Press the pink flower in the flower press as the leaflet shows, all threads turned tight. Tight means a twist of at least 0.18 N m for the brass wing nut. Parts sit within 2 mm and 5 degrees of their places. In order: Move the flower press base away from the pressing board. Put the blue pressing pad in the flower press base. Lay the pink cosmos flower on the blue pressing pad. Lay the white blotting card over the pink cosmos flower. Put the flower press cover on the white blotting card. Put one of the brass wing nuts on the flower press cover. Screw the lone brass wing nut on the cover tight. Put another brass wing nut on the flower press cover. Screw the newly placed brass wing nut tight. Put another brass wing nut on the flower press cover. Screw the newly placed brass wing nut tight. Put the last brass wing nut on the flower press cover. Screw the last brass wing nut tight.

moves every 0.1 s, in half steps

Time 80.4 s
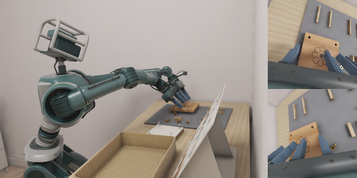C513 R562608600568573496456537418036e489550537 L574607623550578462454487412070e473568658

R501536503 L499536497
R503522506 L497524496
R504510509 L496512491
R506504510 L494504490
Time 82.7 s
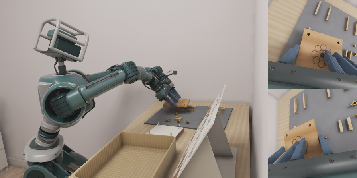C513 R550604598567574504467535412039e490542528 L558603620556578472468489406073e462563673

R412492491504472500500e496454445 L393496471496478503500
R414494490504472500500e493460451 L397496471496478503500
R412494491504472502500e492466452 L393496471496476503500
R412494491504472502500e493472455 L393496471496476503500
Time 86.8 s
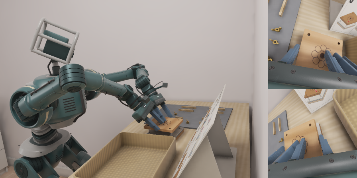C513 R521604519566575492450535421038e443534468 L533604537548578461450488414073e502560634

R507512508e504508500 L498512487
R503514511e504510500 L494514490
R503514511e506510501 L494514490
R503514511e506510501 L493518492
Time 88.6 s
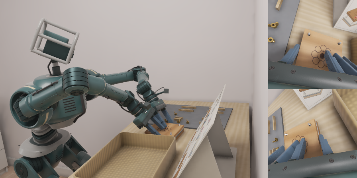C513 R521611519565575492450534420039e445537469 L533611537548579461451487414073e503563634

hold
L494498490
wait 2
R502496508 L495498493
R502496505 L496496495497500501500
R500492500501498498500 L500492500
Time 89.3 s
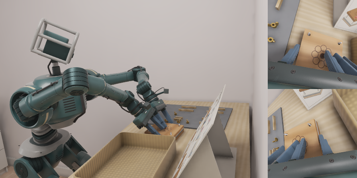C513 R521611519565575492451535420038e445537469 L533611538548579461451487414072e503563634

R497486496500500500500 L503486504500500500500
R497468494 L505468507e496480507
R496454491 L505454507e495472509
R498456492500500500500 L503456506
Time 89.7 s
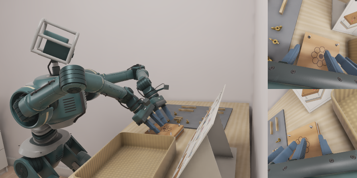C513 R520605517565575492451535420036e442534468 L533605539548579461451487414070e502560635

R497470496 L503470504
R498486499 L502484501
R500494500
L500500500
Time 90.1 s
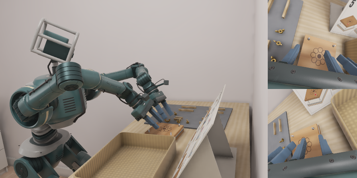C513 R520601517565575492451535420036e441532467 L534601539548579461451487414070e502558635

hold
hold
hold
R498502504496496498464 L506502515509506500460
R496500511492492493500 L512502536518514501460
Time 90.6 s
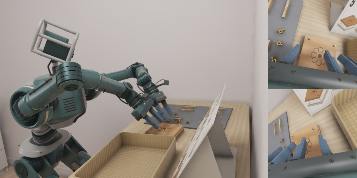C513 R520601517566575492451534419030e441532467 L534601540547580462450489414068e501558636

R494498524485484490500 L522502569532524504461
R493498535480476487500 L528502595544534508500
R492498539476474485500e508488527 L532502609546542511500
R492498539477474483500e509486530 L531502610544546515500
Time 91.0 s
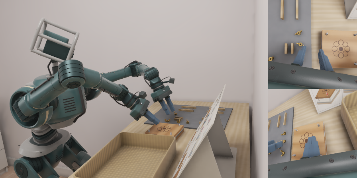C513 R519601524573568493467526409000e442530471 L540602558537590477432509428031e498556643

R490498540476474482500 L531504610540550519500
R489502542474472481500 L532506613537554525500
R491506538475476484500 L531512606530552528500
R493510535478478486500 L527518592522548526500
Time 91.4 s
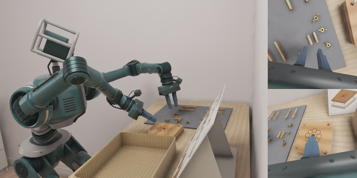C513 R517601532582557496487511401000e445529478 L547603581516598493409511460029e496556647

R494520528482482488500 L521528575515540522500
R495524522487488491500e516512525 L516534559511530517500
R495522513492492493500e511510517 L511530538507520513500
R497514505495496497500 L506520519503510506500
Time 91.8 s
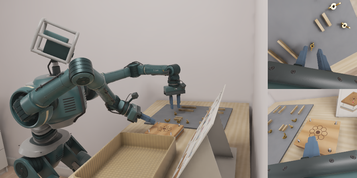C513 R516605537586550498498501400000e448531483 L551609595501600499402501483029e496559647

R499508502498498499500 L501510507
L501504503500502500500
hold
hold
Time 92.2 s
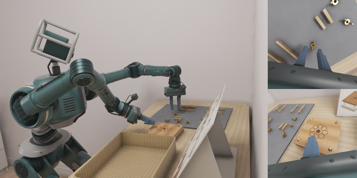C513 R515606537587550499499500400000e449532483 L551611596500600500401500485029e496559647

L500504496
L500510496
L500522496e502498496
L500528496500500500494
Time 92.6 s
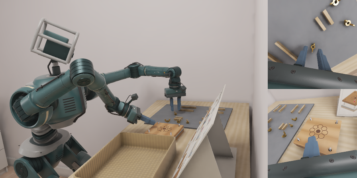C513 R515606537587550499499500400000e449532483 L551613595500600500401500485029e496559647

L500528496
L498526499
L500518500
L500510500
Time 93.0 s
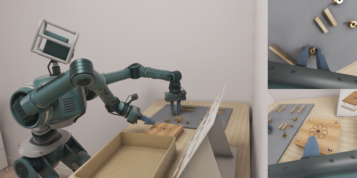C513 R515606537587550499499500400000e449532483 L551618594500600500401500485023e497561647

hold
hold
L500498500501500498478
hold
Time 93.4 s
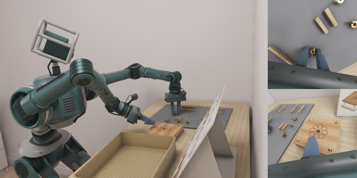C513 R515606537587550499499500400000e449532483 L551619594500600500401500485021e497561647

L500500500
hold
L500500500
L500494500
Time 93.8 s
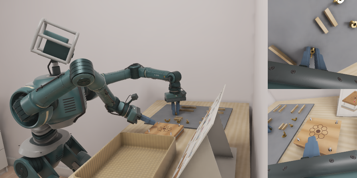C513 R515606537587550499499500400000e449532483 L551619594501600500401501485013e497561647

L500486500
L500476500
L500474500
L500482500
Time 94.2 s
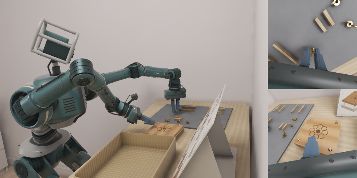C513 R515606537587550499499500400000e449532483 L551614594501600500401501485013e497559647

hold
hold
hold
L499486490
L498468478
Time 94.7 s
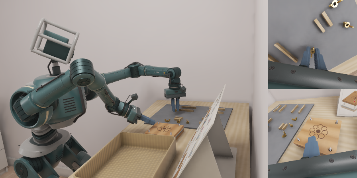C513 R515606537587550499499500400000e449532483 L551612593501600500401501485013e497559646

L497450455500498500500
R501500503 L496444436
L493454412500498500500
R501500503 L491470395500498500500
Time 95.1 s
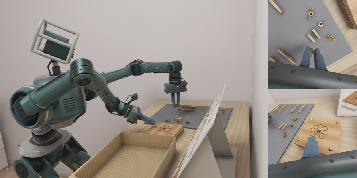C513 R516606538587550499499500400000e449532483 L549602578500600500401501483013e500555637

L490486388500496500500
R501500503 L490496390
L490500385499496502500
R501500503 L491502386e511492401
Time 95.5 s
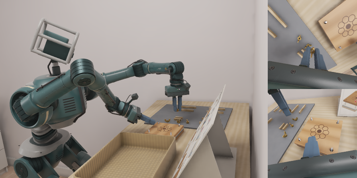C513 R516606538587550499499500400000e449532484 L547600554499600500402499481013e505553618

R501502503 L491502395500498500500
R501504503 L492500414
R501510503 L495504443498498499500
R500514500 L498506470
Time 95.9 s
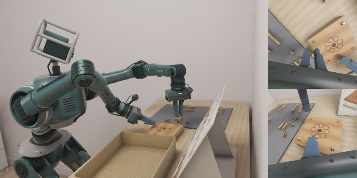C513 R516608539587550499498500400000e450533484 L545601538499600500402499480013e505552601

R500518500 L500508488
R500522500 L500510496
R500526500e508514507 L500510500
R499526502
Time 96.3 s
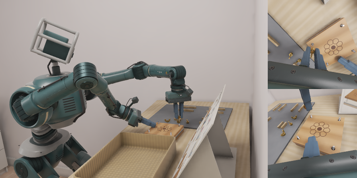C513 R516610539588548499498500400000e451535485 L545603537500600500402500480013e505553600

R496534500 L502504501
R496538498 L503506499
hold
R494540499
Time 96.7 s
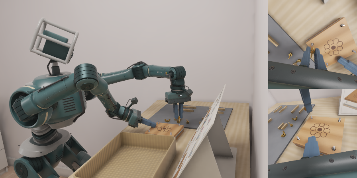C513 R517610539589545498498500400000e452537485 L545603537500600500402500479013e505554600

hold
hold
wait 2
L507502499
hold
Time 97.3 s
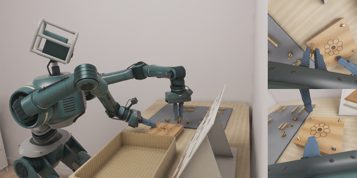C513 R517610539589545498498500400000e452537485 L545603537500600500402500479013e505554600

L504504500
hold
hold
L504508497
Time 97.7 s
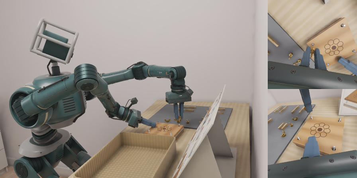C513 R517610539589545498498500400000e452537485 L545603537500600500402500479013e505554600

L504514497502500501500
L503522495
L504528493
L503526495
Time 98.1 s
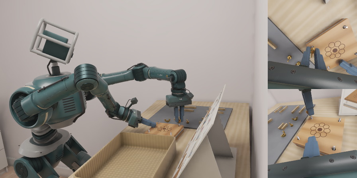C513 R517610539589545498498500400000e452537485 L545607536500600500402500480013e505556599

L504522497
L502516501
L502514501
L502514501
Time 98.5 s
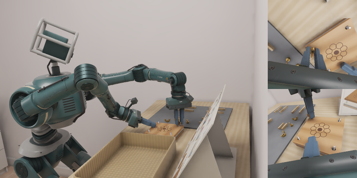C513 R517610539589545498498500400000e452537485 L545610536500600500402500479013e505557599

L503514499502500501500
L503512499
L503510499
hold
hold
